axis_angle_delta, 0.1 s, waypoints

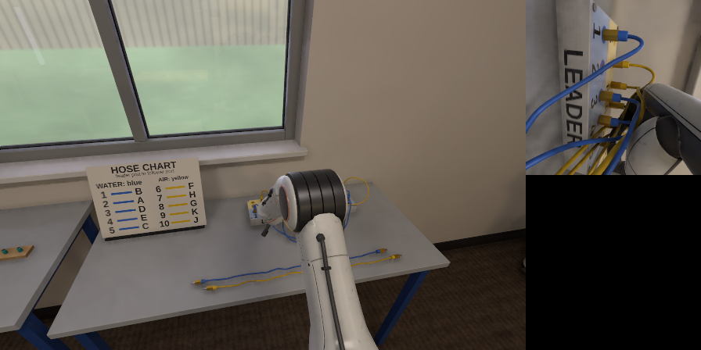R 824 -145 65, 29 -78 -55, 94 33 4, 0, tips 21 53 156, 26 79 159, 9 63 89, -14 61 79, -32 59 72. Base. Camera 29 141 774, 82 -15 -56, -18 -98 0

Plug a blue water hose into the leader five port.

position: 0.0 -0.2 0.4; rotation: -0.92 0.38 -0.13 1.0; gripper: 0.1; thumb: 0.7 2.3 -1.2; index: 0.5 -2.3 -1.5; middle: 0.0 0.0 0.0; ring: 0.0 0.0 0.0; little: 0.0 0.1 -0.1
base: 0.0 0.0 0.0
